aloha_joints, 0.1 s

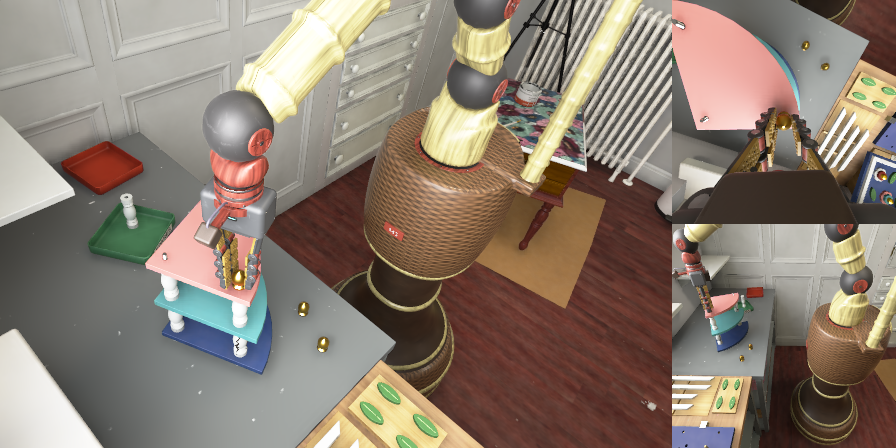R joints 0 28 17 78 0 57 155, 700 0 1035, 0 0 -100, -43 91 0, 22. Torso joints 247. Base. Camera 994 368 1628, -59 -41 -70, -67 73 14
[0.002, 0.484, 0.303, 1.353, 0.000, 0.992, 2.701, 0.17, 0.247, 0.000, 0.000, 0.000]

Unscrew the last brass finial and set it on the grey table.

[0.006, 0.483, 0.306, 1.355, 0.008, 0.987, 2.597, 0.00, 0.247, 0.000, 0.000, 0.000]
